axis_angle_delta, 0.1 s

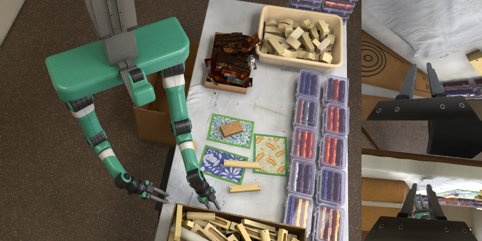R 360 6 34, 45 65 -61, -82 57 0, 26. L 513 203 36, 54 24 -81, -47 88 -5, 26. Base. Camera 905 -160 1845, -44 20 -88, 40 92 0

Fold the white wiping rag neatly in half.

right position: -0.3 0.2 1.8; rotation: -0.98 -0.16 -0.08 7.0
left position: -0.3 0.2 1.8; rotation: -0.14 -0.99 0.00 5.1
base: 0.0 0.0 0.0
